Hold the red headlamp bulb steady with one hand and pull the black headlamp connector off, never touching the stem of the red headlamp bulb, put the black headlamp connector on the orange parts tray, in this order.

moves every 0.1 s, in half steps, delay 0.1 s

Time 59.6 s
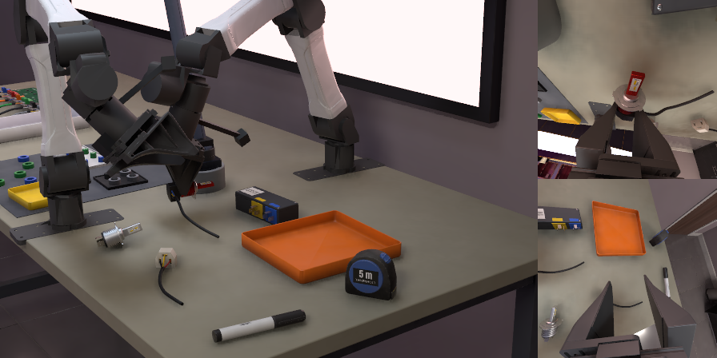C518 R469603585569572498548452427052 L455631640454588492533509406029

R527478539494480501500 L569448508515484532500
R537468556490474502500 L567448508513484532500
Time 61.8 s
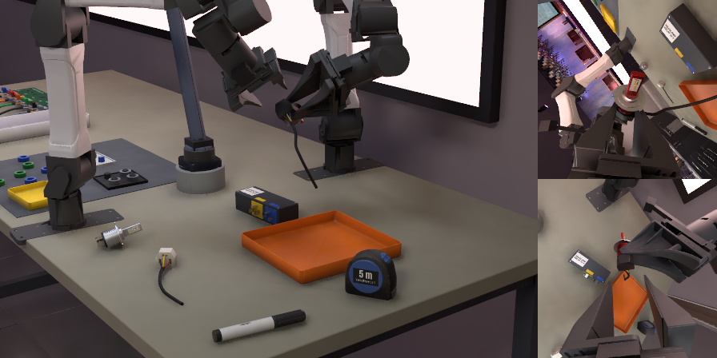C518 R502590634554577534583444495052 L506598643408528473539563432029

R516528517508498500500
R510516510
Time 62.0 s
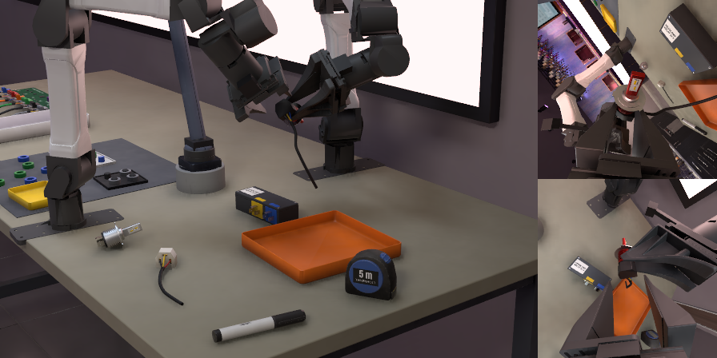C518 R504594637554575538583444493052 L506598643408528473539563432029

hold
R503504503500500500500
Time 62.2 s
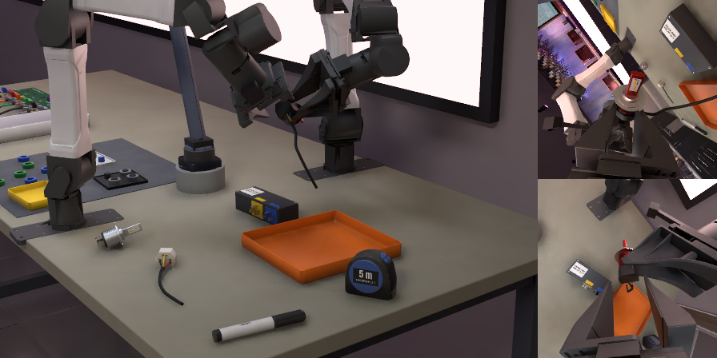C518 R505595638554575539583445492052 L506598643408528473539563432029

hold
hold
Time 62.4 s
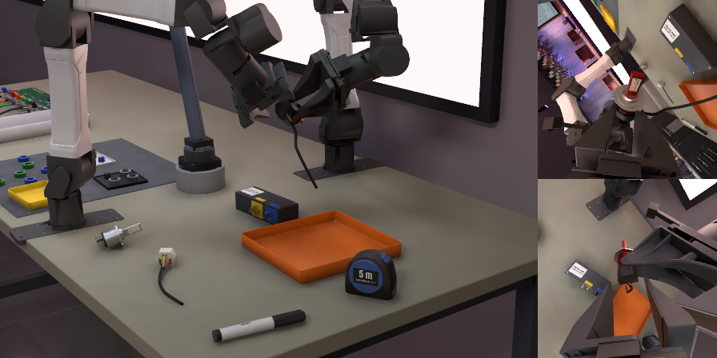C518 R505595638554575539583444492052 L506598643408528473539563432029

R503506505
R506508509
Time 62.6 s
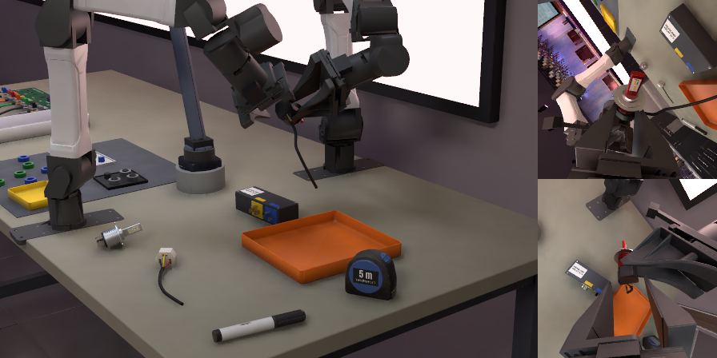C518 R505595638554575539583444492052 L506598643408528473539563432029

R509508512502500498500
R508508510
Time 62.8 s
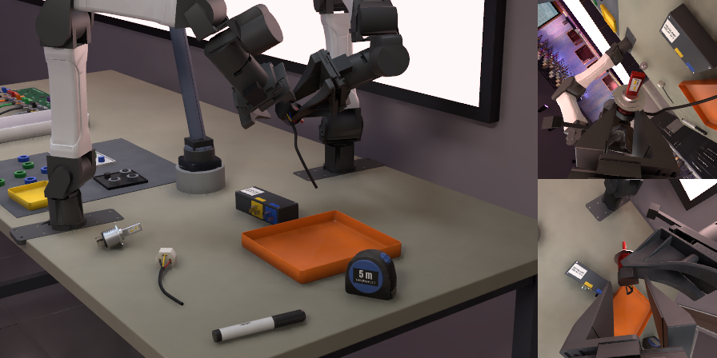C518 R506596639554575539583444492052 L506598643408528473539563432029

R506506507
R503502503
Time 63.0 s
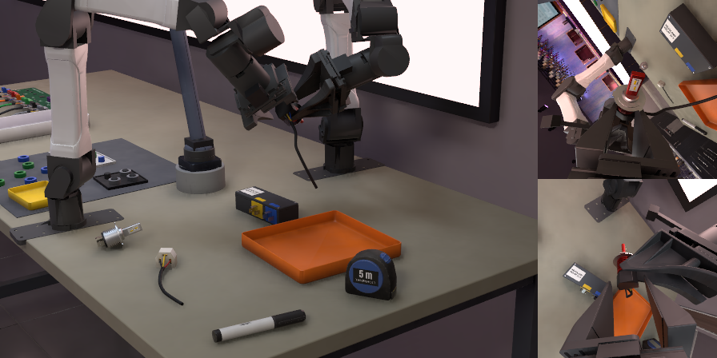C518 R507597640555574539582444492052 L506598643408528473539563432029

hold
R502502500500500500468
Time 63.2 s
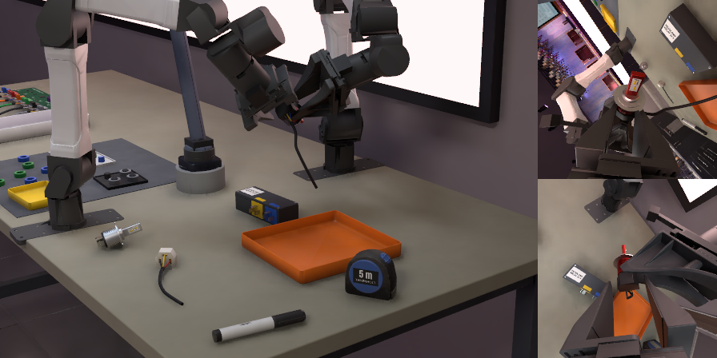C518 R507597640555574540582444492052 L506598643408528473539563432029

hold
hold
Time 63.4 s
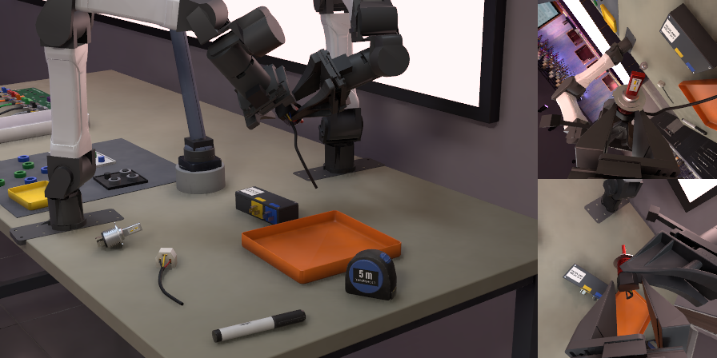C518 R507597640555574540582444492033 L506598643408528473539563432029

hold
R502500500 L500496502
R503496487496504499500 L500508510508498500500
R505488476493506495500 L502520520518496496500
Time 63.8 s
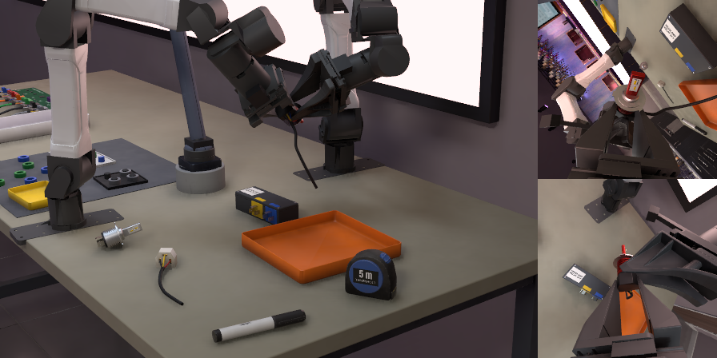C518 R507597640555574539582444492031 L506598643408528473539563432029

R508482463490510492500 L505534532527496492500
R510474451486514491500 L509548543538494488500
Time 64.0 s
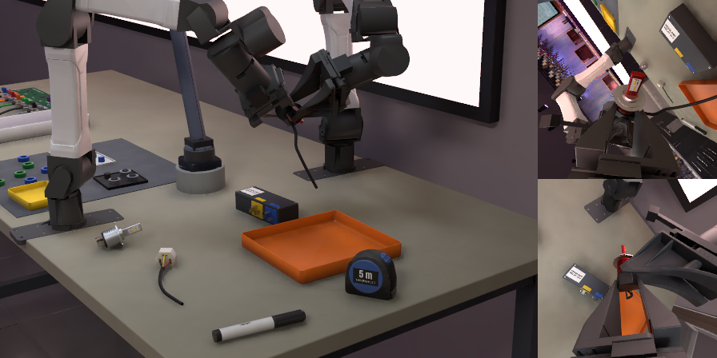C518 R507597640555574539582443492031 L506598644408528473539563433029

R512466434483520487500 L513562559550494483500
R515458417478526484500 L516576576563492478500
R515450401475530481500 L518588592574492474500
R514444386471534478500 L521598608586492471500
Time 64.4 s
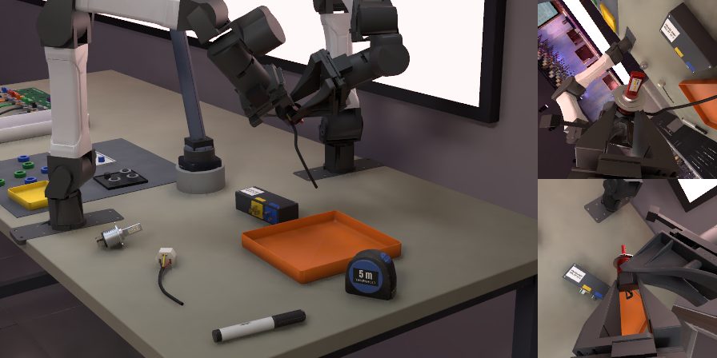C518 R507597639555574538582443491031 L506598644408529473539563433029

R516438374468538476500 L524604620593492468500
R516430364466540475500 L524606630601492464500
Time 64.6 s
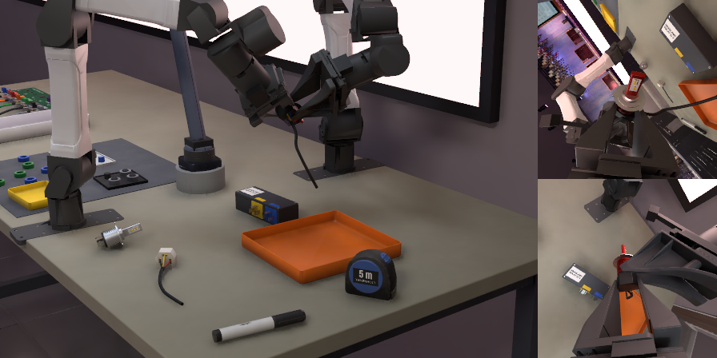C518 R507597638556574537582443491031 L507599645408529473540564434029

R514424358464544473500 L524608640606494461500
R518420375465538471500 L520586631593498468500
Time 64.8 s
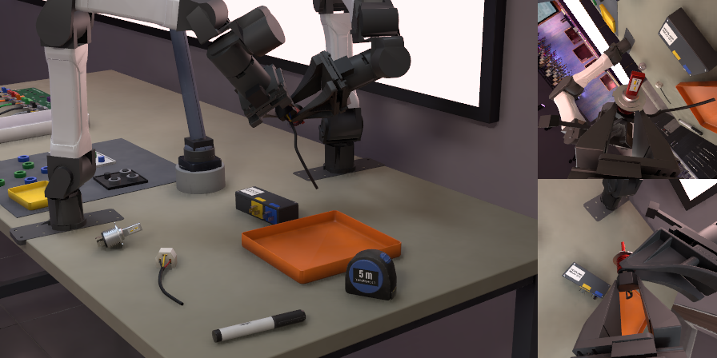C518 R507597635556576534582444490031 L508602647410535474544568441029

R511456457482514483500 L514528566
hold
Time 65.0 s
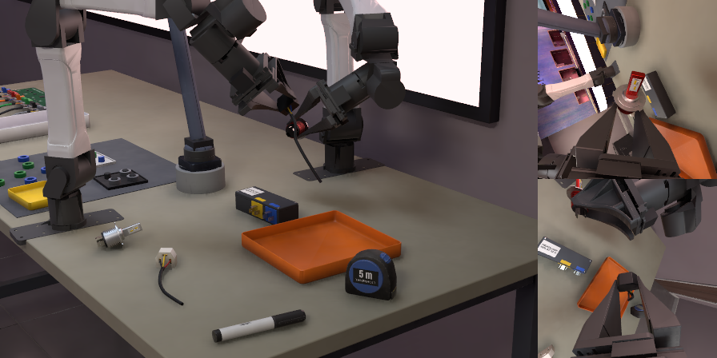C518 R508588620568572514573434485031 L509613661415551489551579468029

hold
hold
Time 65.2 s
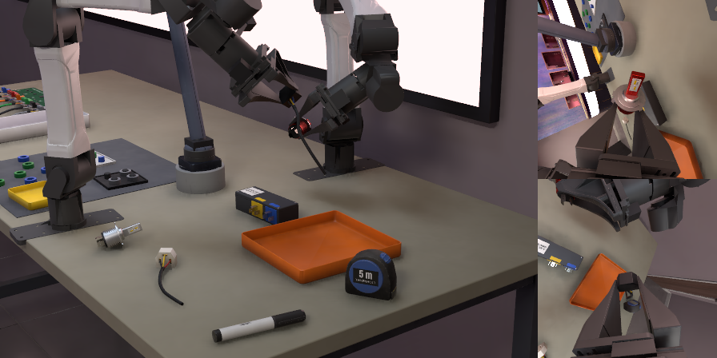C518 R509586619570570513571431486031 L510614663416554491554579470029

R502506498494498501500
R501512494490492500500
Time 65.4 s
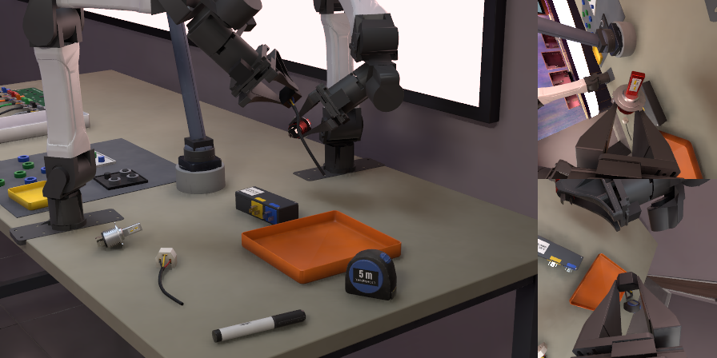C518 R509586619570570512571431486031 L510614663416554492554579471029

R502520489482484502500
R501526487476476501500
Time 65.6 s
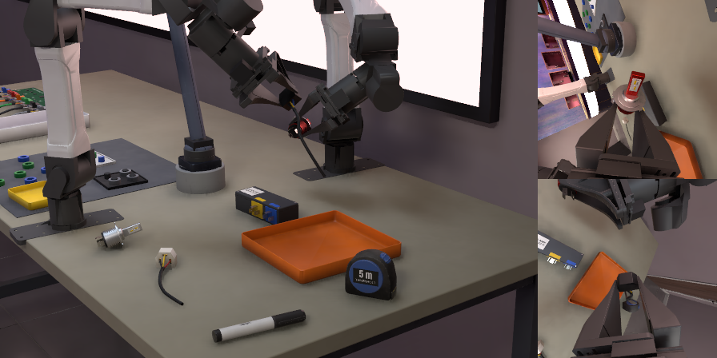C518 R509588618569571512572431491031 L510614663416554492554579471029

R501528484474474502500
R500528482472472502500
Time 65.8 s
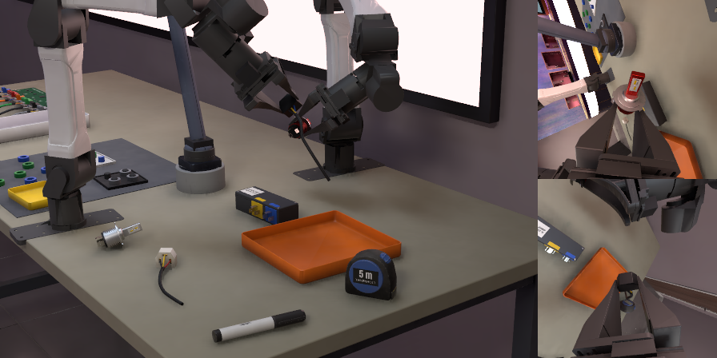C518 R509591617568573512573432504031 L510614663416554492554579471029

R502528479471472500500
R500530480471470500500
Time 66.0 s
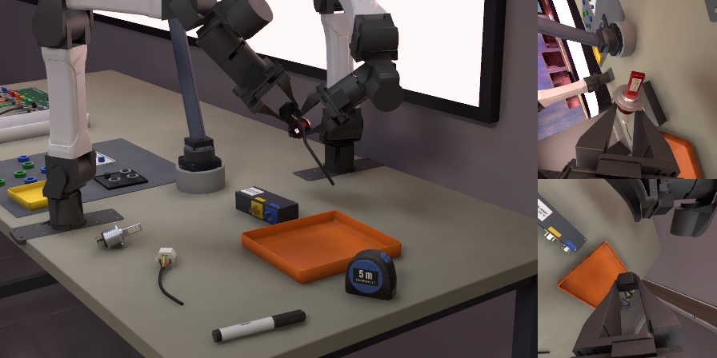C518 R509594615566574511572433517031 L510614663416554492554579471029

R500532480472470502500
R502532479470470502500
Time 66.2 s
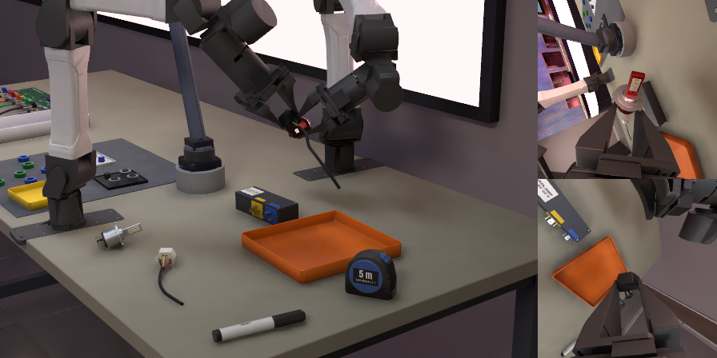C518 R508597614565576511570436531031 L510614663416554492554579471029

R499532478470472502500
R499534476469472500500
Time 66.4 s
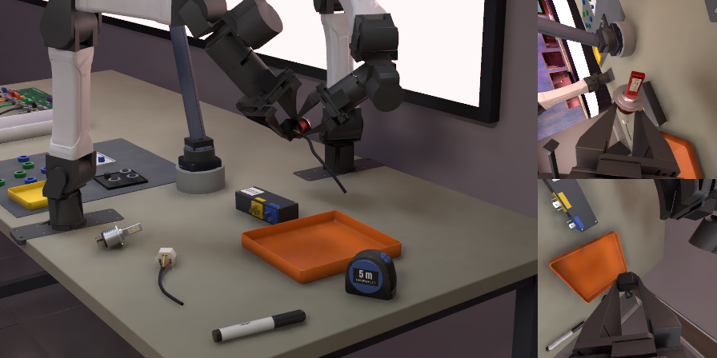C518 R509600612563577510567440544031 L510614663416554492554579471029

R501536477471470500500
R501540477471472500500
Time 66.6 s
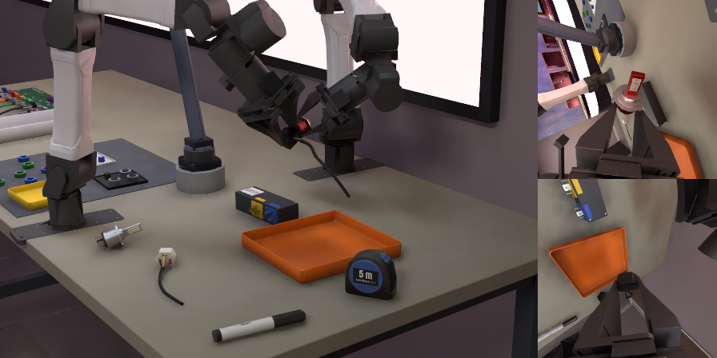C518 R508603610562578508562445557031 L510614663416554492554579471029

R502542481472472502500
R500544480470472502500
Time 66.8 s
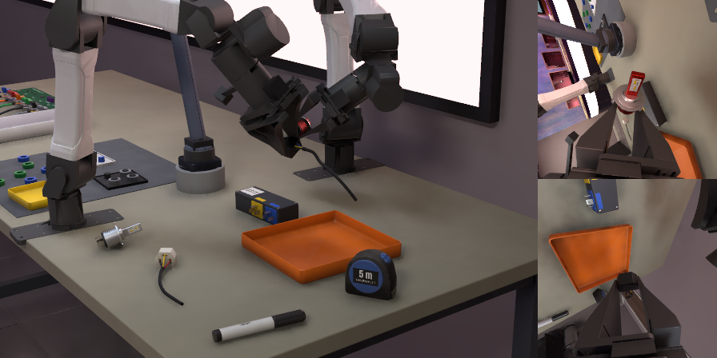C518 R508607608561579506556451567031 L510614663416554492554579471029

R502546481470470502500
R501546484470470502500
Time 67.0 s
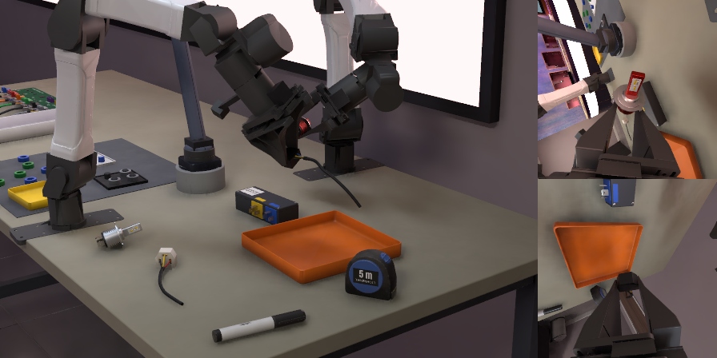C518 R508611606560580504549459577031 L510614663416554492554579471029

R502546481472470502500
R500546482472470502500
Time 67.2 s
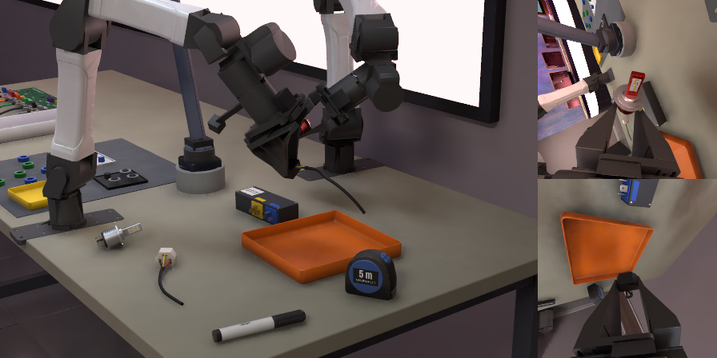C518 R508615604559581502541468585031 L510614663416554492554579471029

R500546482472470502500
R500546482470470502500
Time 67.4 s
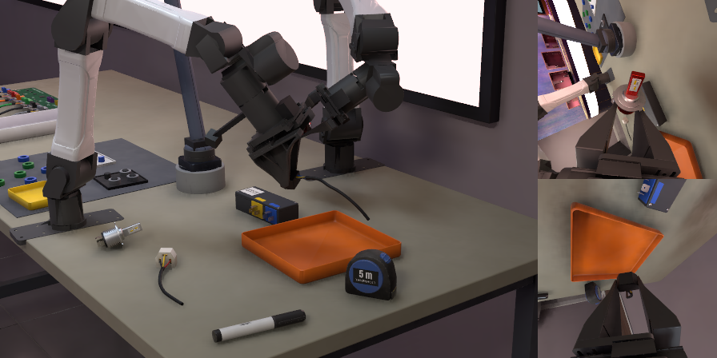C518 R508620602558581500533477592031 L510614663416554492554579471029

R500548482472470502500
R500550482474472502500
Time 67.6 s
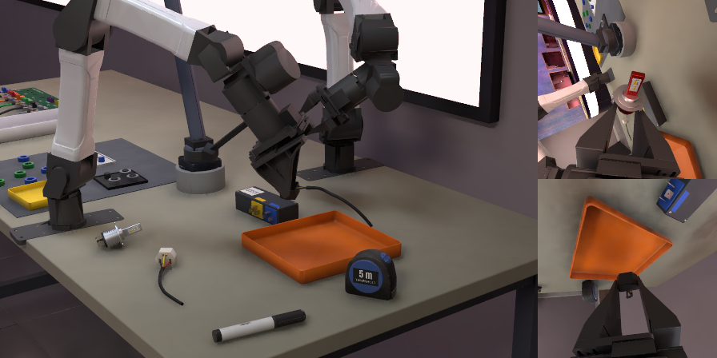C518 R508624601558582498523486596031 L510614663416554492554579471029

R501554484480478500500
R502552489486486501500
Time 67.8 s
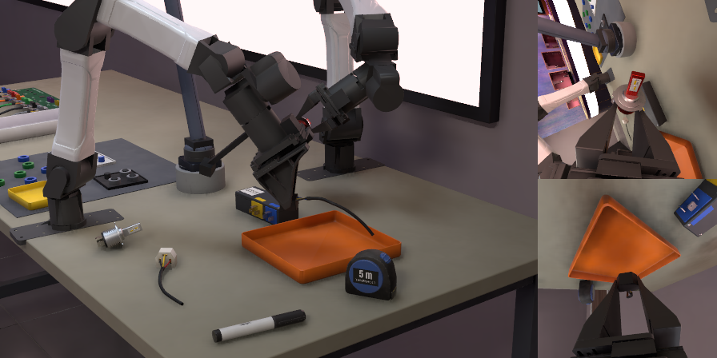C518 R508629599557582496514495599031 L510614663416554492554579471029

R501544496492492500500
R502530498
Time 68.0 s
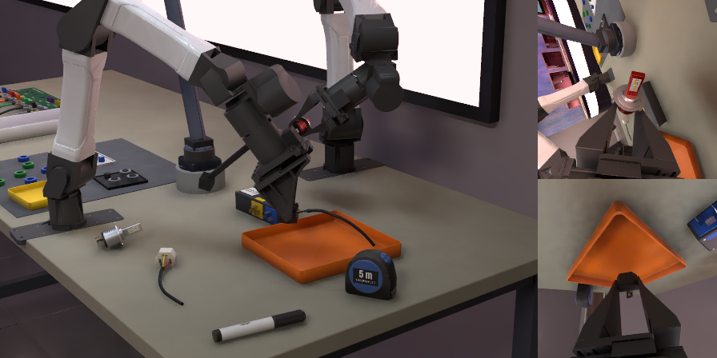C518 R508634598557582495510498599031 L510614663416554492554579471029

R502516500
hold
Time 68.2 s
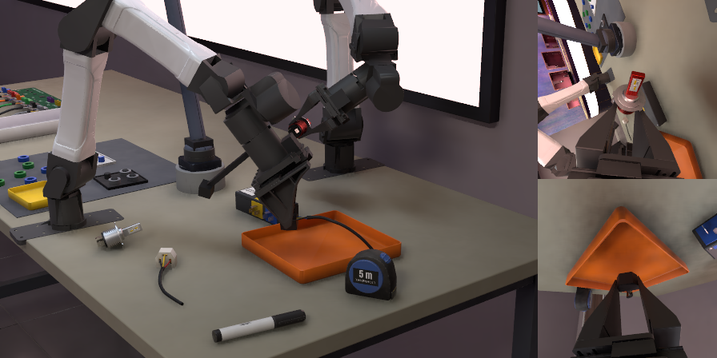C518 R508636598558581495510499600031 L510614663416554492554579471029

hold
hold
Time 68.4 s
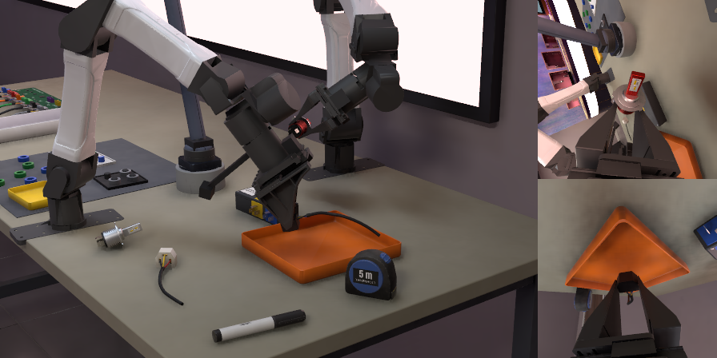C518 R508636598558581495510499600031 L510614663416554492554579471029

hold
hold
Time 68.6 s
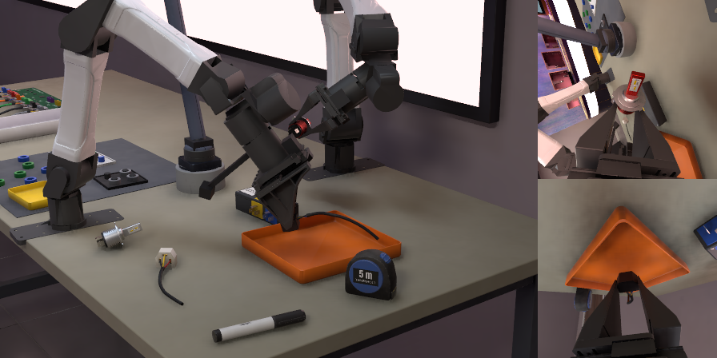C518 R508636598558581495510499600031 L510614663416554492554579471029

R499520506
R500536510
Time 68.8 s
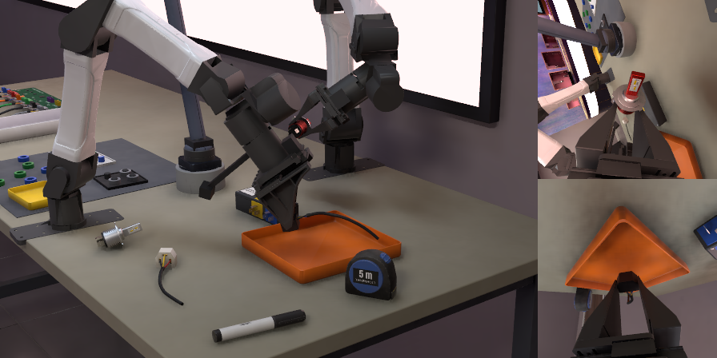C518 R508636598558581495510499600031 L510614663416554492554579471029

R498544511
R499540506
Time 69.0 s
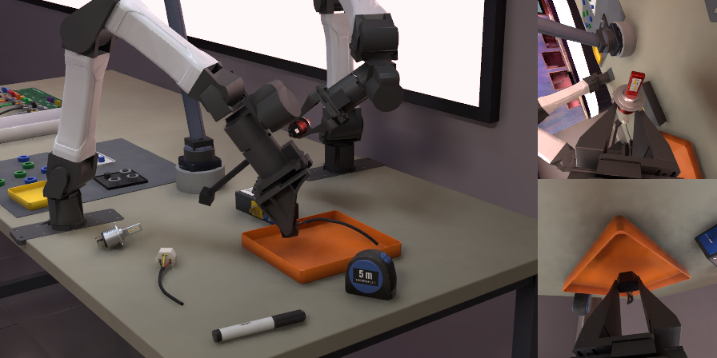C518 R508639599558581495509499600031 L510614663416554492554579471029

R501528504
R500518502
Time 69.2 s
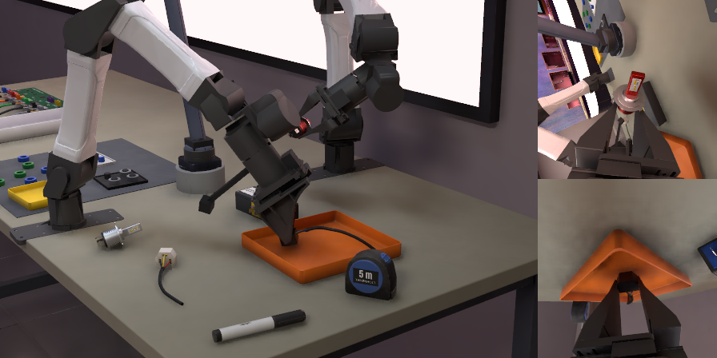C518 R508644600558582495509499600031 L510614663416554492554579471029

hold
R498510502
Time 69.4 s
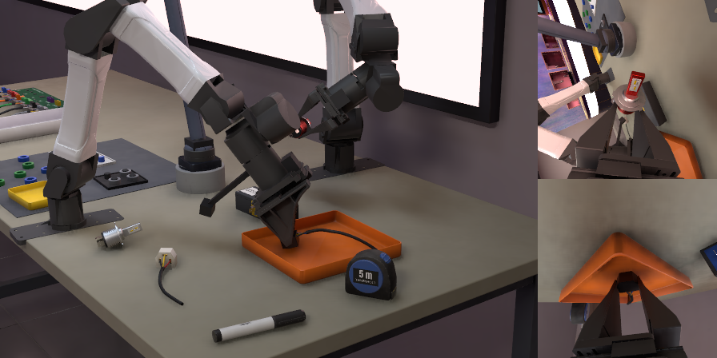C518 R508644600558581495509500600031 L510614663416554492554579471029

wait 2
R497510503500500502519
hold
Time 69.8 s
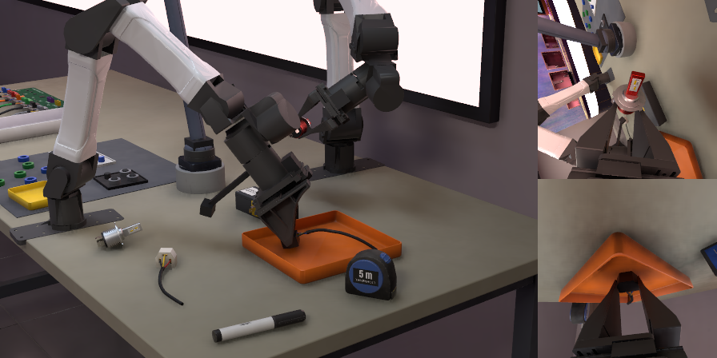C518 R508644599559581495509500600031 L510614663416554492554579471029

hold
hold
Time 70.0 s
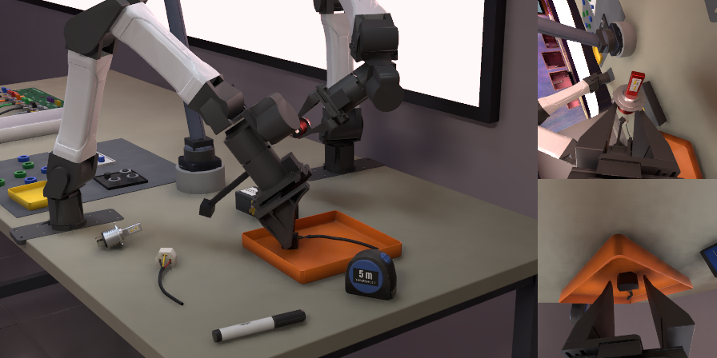C518 R508645600558581495509500600050 L510614663416554492554579471029

R498502500 L498498502503500497500
R496492501 L489500498501504494500
